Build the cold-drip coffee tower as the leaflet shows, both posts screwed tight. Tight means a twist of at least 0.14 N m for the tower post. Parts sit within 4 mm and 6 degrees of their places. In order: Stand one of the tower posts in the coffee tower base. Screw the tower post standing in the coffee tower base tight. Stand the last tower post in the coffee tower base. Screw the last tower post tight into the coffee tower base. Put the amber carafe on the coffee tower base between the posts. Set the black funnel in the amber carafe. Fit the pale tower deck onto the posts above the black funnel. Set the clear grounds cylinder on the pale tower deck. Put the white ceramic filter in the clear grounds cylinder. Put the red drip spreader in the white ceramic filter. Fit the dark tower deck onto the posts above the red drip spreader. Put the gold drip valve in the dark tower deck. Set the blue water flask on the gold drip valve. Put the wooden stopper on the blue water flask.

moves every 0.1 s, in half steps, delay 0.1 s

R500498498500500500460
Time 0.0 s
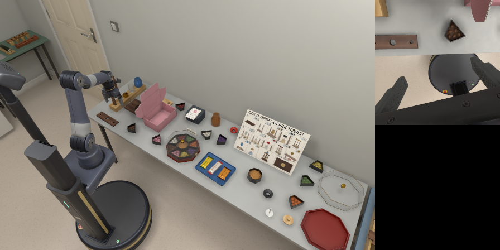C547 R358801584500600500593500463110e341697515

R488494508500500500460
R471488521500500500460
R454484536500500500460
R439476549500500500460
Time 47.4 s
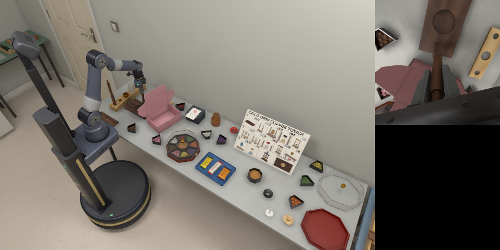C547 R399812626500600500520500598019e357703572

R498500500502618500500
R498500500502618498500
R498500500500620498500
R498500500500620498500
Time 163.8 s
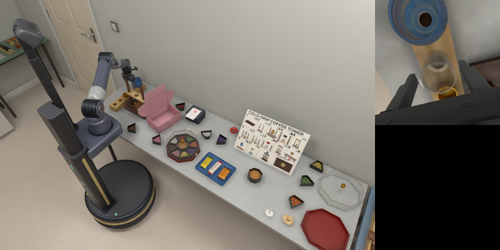C547 R362847688500600500581500442072e352735622

hold
hold
R500498498500500500475
hold
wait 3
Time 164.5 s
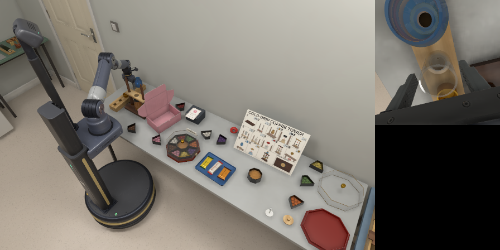C547 R362848688500600500581499442072e352736622

hold
hold
hold
R501492496
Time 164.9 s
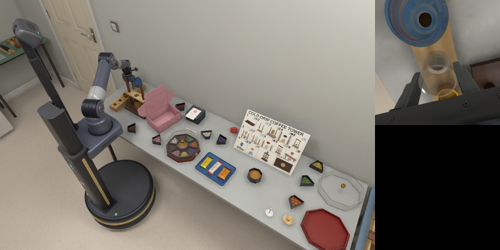C547 R362848688500600500581499442053e352736622

R501470496502500500493
R500442498
R500412498500500500500
R501398496
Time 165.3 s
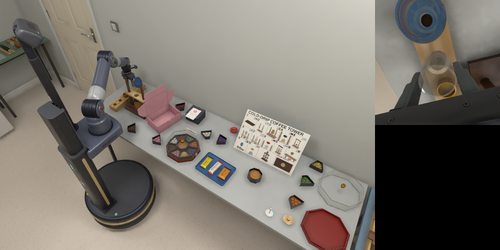C547 R362840688500600501581500442053e352732620

R508396489
R520406481
R538420471
R553436457
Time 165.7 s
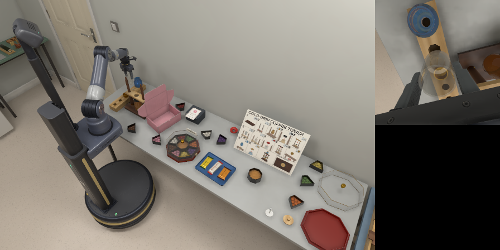C547 R365819685500600500581500442053e352719614

R566450446500502500500
R574460435
R565468427
R553468419500502500500
